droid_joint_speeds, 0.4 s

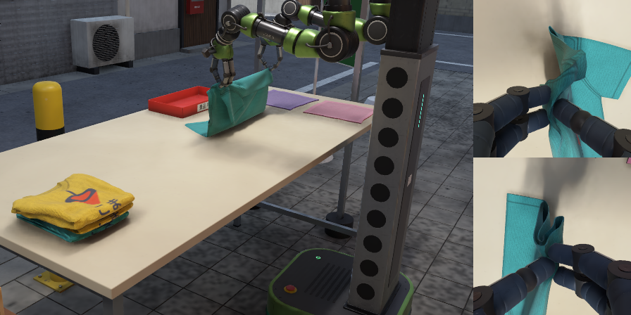R joints -1 -12 114 15 -64 162, 453 -182 195, 0 5 -100, -95 -31 -2, 0, tips 0 -6 142, 12 6 144, -12 7 145. L joints -1 -12 115 15 -64 162, 449 180 194, 0 -5 -100, 95 -32 2, 0, tips 0 9 143, 12 -8 144, -12 -8 145. Torso joints 812. Base. Camera -496 1719 603, 46 -81 -35, -86 -51 4

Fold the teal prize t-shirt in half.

[-0.01, -0.16, -0.01, 0.01, 0.16, -0.03, 1.00, 0.000, 0.000, 0.000, 0.000, 0.000, 0.000, 0.000, 0.000, 0.000, -0.01, -0.16, -0.01, 0.02, 0.16, -0.04, 1.00, 0.000, 0.000, 0.000, 0.000, 0.000, 0.000, 0.000, 0.000, 0.000, 0.000, 0.000, 0.000, 0.000]
